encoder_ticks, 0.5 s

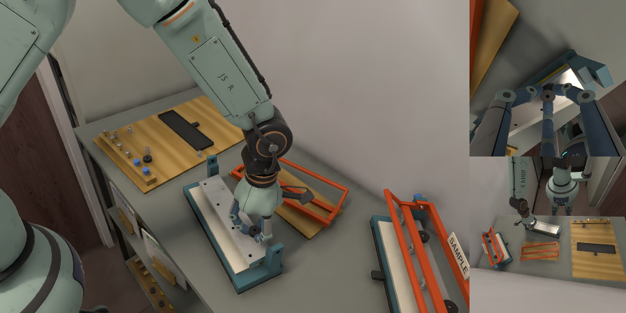R joints 26 31 110 3 34 140, 410 -212 71, -1 -1 -100, -98 -20 1, 20, tips 0 -18 146, 15 9 147, -16 10 146. Torso joints 304. Base. Camera 97 -504 614, 50 59 -63, 77 -63 3
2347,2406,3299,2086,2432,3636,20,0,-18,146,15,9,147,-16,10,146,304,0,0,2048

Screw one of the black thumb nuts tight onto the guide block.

2347,2406,3300,2087,2431,3552,28,0,-22,146,18,11,147,-19,11,146,304,0,0,2048
